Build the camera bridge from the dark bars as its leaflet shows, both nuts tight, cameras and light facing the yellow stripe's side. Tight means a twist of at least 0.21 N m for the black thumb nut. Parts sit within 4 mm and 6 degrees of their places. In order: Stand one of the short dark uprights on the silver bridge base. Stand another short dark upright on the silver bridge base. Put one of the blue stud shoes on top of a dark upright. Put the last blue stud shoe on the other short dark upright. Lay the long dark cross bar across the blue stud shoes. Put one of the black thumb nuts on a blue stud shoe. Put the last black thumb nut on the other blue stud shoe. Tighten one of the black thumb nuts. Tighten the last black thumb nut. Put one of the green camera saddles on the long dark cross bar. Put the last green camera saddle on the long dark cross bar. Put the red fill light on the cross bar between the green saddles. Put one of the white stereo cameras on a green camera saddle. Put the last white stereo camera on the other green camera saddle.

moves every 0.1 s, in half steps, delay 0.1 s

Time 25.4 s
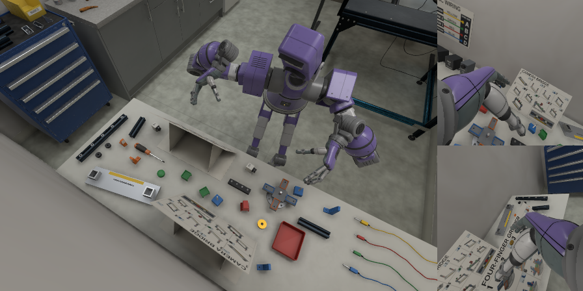C560 R481671407505554416406531514096t515488623i521606624m504606625r487607622e466687485 L574679335416555495493499600096t515512623i521394624m504394625r487393622e660712364

hold
R500494500 L500494500
R500482502e500486498 L500482502e490490501
R500466502e500472498 L500464502e485478504
R500454502498500500500e500458500 L500452502498500500500e485466504
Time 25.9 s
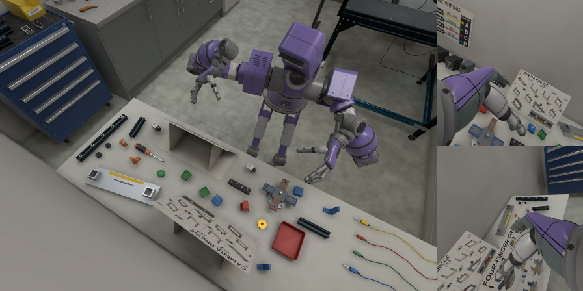C560 R481665408505554416406531514096t515488623i521606624m504606625r487607622e466684484 L574673336416554495493499600096t515512623i521394624m504394625r487393622e658709364

R500444502e500448502 L500444500e484458500
R500446502e500448502 L500446500e486456502
R500452500e501452504 L500450500e491458504
R500456500e501456506 L500456500e494462508
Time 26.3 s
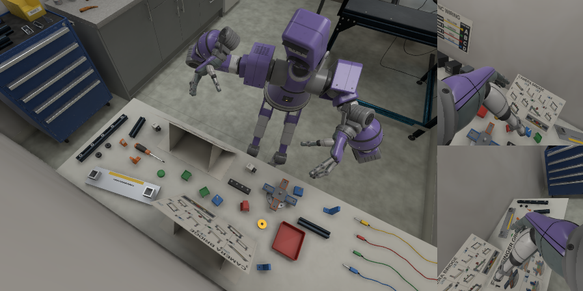C560 R481654408505553416406531514096t515488623i521606624m504606625r487607622e467672485 L574662336416554495493500600096t515512623i521394624m504394625r487393622e656700365

R500458500e501456506 L500460500e496464509
R500462500e501458506 L500462500e497464511
R500462500e502458508 L500462500e495466514
R500470498e503466505 L500472498e497472519
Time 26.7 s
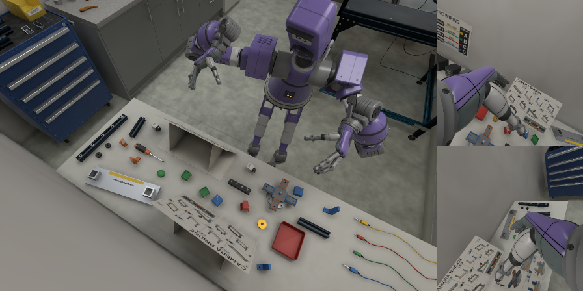C560 R481645408505553416406531514096t515488623i521606624m504606625r487607622e467663486 L574653336416554494493500600096t515512623i521394624m504394625r487393622e654692367

R499488496502500500500e502482501 L500490498502500500500e497488519
R499500496 L499504496e494502510
hold
hold
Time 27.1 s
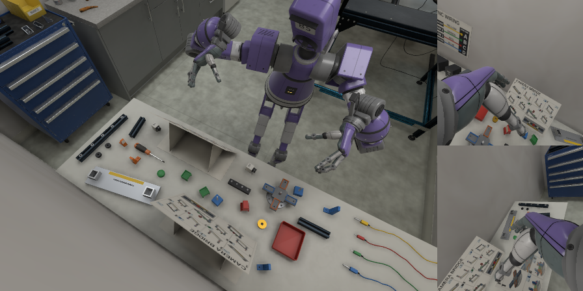C560 R481645407505554416406531514096t515488623i521606624m504606625r487607622e467661486 L574654335416555495493498600096t515512623i521394624m504394625r487393622e654691370

hold
L500498502
hold
Li501500500r500508501
R500500500 Li502500500m501500500r500538496
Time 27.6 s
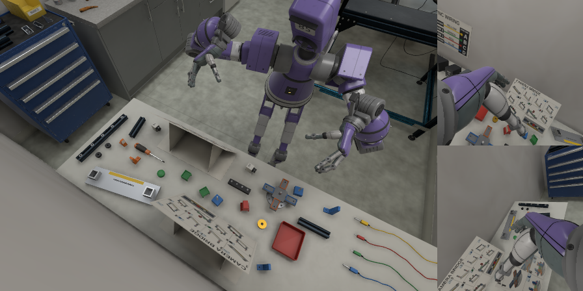C560 R481644407505554416406531514096t515488623i521606624m504606625r487607622e467661486 L574653335416554495493499600096t515512623i521394624m504394625r487395622e654691369

Lm502500500r502563471
Li502500500r502553451
Lr503526455
Lr501504474
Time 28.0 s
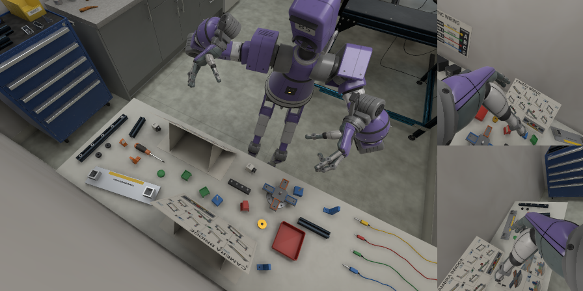C560 R481645407505554416406531514096t515488623i521606624m504606625r487607622e467661486 L574653335416554495493499600096t515512623i524395624m506394625r489459583e654691369

hold
Lr500499495
hold
Ri501500500r500492501
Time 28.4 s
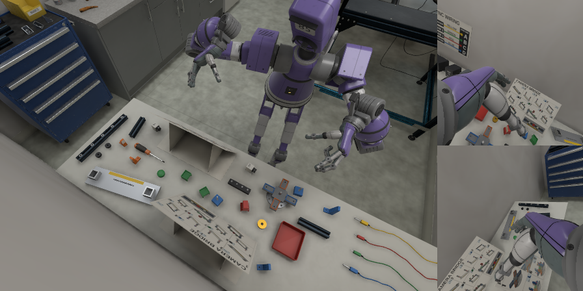C560 R481645407505554416406531514096t515488623i521606624m504606625r487606622e467661486 L574653335416554495493499600096t515512623i524395624m506394625r490460566e654691369

Ri502500500m501500500r500462496
Rm502500500r502437471
Ri502500500m502500500r502448450
Rr503474455
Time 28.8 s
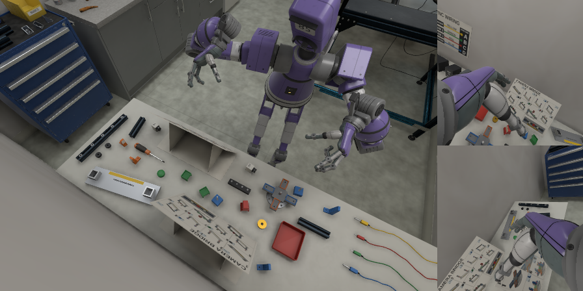C560 R481645407505554416406531514096t515488623i523605624m506606625r489544593e467661486 L574653335416554495493499600096t515512623i524395624m506394625r490460566e654691369

Rr501496474
hold
Rr500501495
B503500503
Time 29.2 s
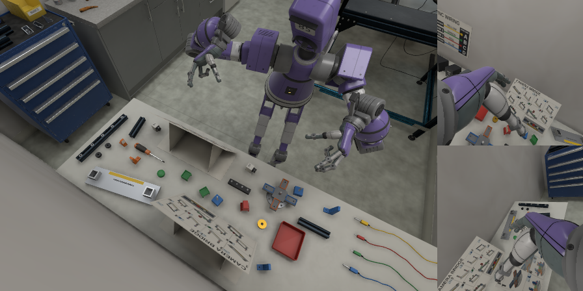C560 R481645407505554416406531514096t515488623i524605624m506606625r490540566e467661486 L574653335416554495493499600096t515512623i524395624m506394625r490460566e654691369

Rr500500499 B513501512
B528502525
B542503537
B552504546
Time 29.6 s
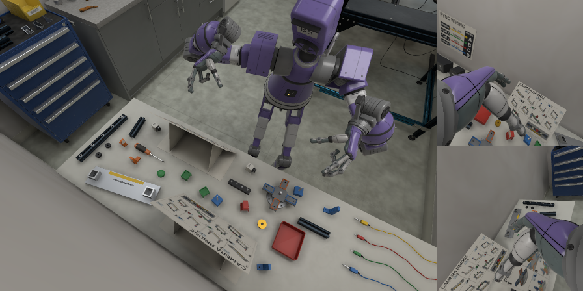C560 R483644391511554416405531508096t515488623i524605624m506606625r490540566e464661468 L580653325417554489486499599096t515512623i524395624m506394625r490460566e658691363

B558504552
B560505554
B557505551
B552505547
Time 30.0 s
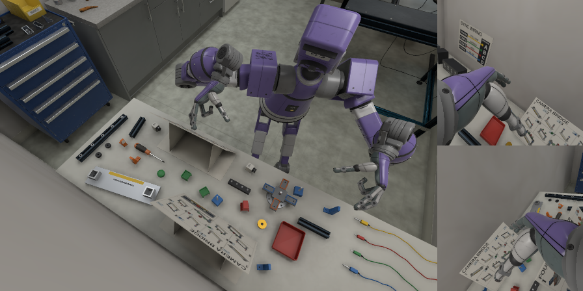C560 R492645343525554420405531491096t515488623i524605624m506606625r490540566e460661422 L600653296420554475469499595096t515512623i524395624m506394625r490460566e668691350

B543503539
B531502528
B516501515
hold
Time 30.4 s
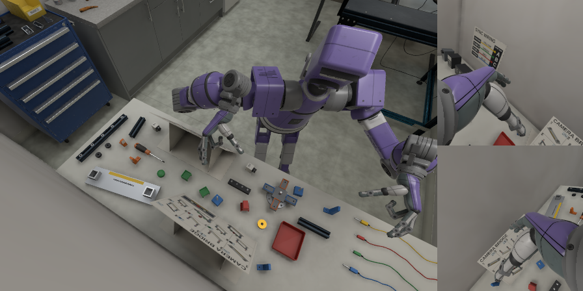C560 R499645324531554422406531484096t515488623i524605624m506606625r490540566e461660396 L609654285422554470463499593096t515512623i524395624m506394625r490460566e675691343

hold
hold
hold
hold
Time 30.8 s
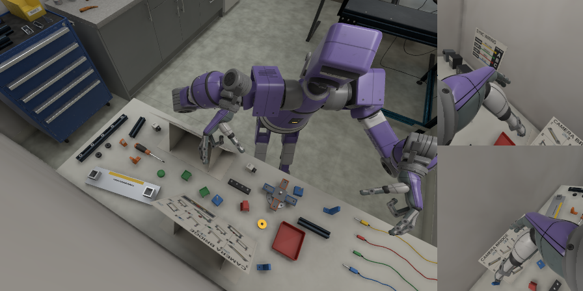C560 R499645326531554422406531484096t515488623i524605624m506606625r490540566e461661397 L609653286422554469463499593096t515512623i524395624m506394625r490460566e674691343

hold
hold
hold
hold
